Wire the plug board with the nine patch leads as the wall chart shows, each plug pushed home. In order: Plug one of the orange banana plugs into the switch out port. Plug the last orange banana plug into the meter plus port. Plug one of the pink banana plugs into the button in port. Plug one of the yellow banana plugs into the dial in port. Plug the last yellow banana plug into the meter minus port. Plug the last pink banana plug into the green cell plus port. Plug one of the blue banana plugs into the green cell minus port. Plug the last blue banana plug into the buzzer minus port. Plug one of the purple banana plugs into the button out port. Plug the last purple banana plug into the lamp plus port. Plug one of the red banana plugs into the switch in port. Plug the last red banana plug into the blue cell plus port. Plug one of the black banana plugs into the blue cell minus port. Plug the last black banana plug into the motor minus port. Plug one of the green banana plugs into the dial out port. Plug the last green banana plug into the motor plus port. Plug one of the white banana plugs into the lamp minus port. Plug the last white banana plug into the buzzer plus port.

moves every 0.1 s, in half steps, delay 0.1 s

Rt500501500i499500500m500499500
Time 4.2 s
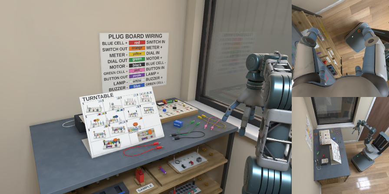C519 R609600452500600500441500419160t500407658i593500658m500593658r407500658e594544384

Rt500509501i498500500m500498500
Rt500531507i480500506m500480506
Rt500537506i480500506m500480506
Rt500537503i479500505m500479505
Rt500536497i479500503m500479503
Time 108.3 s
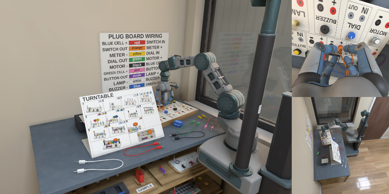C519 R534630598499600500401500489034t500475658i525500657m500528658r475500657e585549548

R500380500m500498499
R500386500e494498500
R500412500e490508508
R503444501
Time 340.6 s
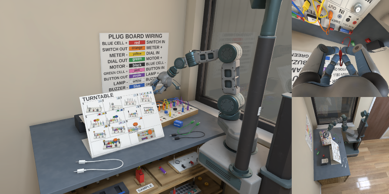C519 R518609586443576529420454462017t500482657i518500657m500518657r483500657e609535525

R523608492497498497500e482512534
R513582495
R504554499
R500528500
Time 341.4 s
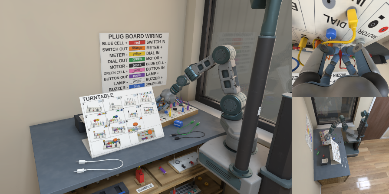C519 R524635584444579527419456462017t500482658i518500657m500518657r483500657e604538532

R499502498499500498500
R499504498
R500506500
R500508500
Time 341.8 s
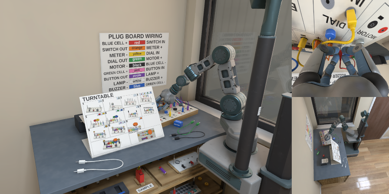C519 R523635583445579527419456462017t500482658i518500657m500518657r483500657e604538532

R500508500
R500508500
R500508500
R500508500
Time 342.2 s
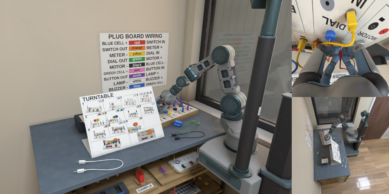C519 R523636583445579527419456462017t500482658i518500657m500518657r483500657e603538533

hold
hold
R499502498
R499494498
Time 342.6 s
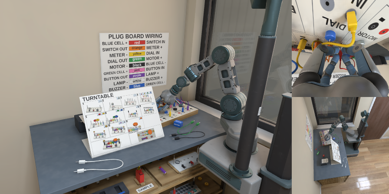C519 R523636583444579527419456462017t500482658i518500657m500518657r483500657e603538533

R497490499
R498486501
hold
hold
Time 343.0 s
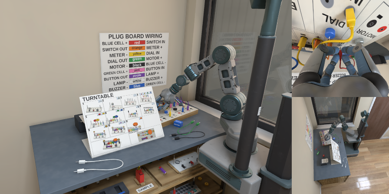C519 R523634583445579527419456462017t500482657i518500657m500518657r483500657e604538532

hold
R500500500500504494500
R500502500499504485500
R497506499
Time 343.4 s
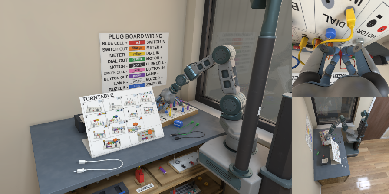C519 R524634583448581527417459463017t500482658i518500657m500518657r483500657e603538531

R498508501501502496500
R503508501
R500506500
R500508500
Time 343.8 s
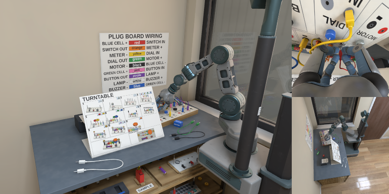C519 R523636583451583528415462464017t500482657i518500657m500518657r483500657e601538531

R500506500
R499504498
hold
hold
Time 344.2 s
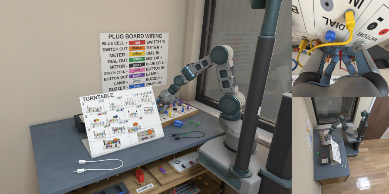C519 R523637583451583528415462464017t500482657i518500657m500518657r483500657e601538531

R500502500
hold
R500506500
R500510500
R500512500
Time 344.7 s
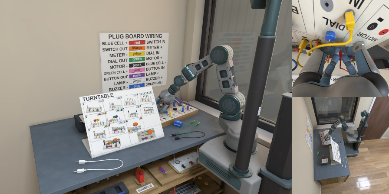C519 R524637583451583528415462464017t500482657i518500657m500518657r483500657e601538531

R498510501
hold
hold
hold
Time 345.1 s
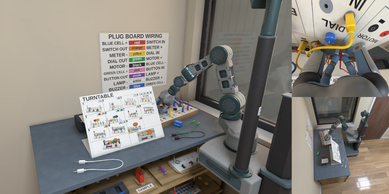C519 R523638583451582528415462464017t500482657i518500657m500518657r483500657e600539532

Rt500493500i507500500m500507501r491500501
Rm500509501r490500501
R500502500497502497500m500509501r489500501
R496498501492506496500m500505501r492500501
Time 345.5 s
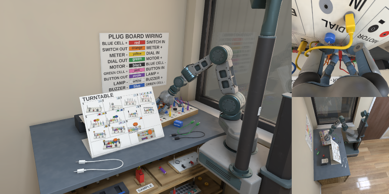C519 R523639583451583528415462464026t500477657i522500657m500522657r478500657e600539532

R495494504484514491500m500499500r496500500
R493492505477522483500m500498500r501500500
R488490507468534475500r503500500
R484490508464544470500r504500500
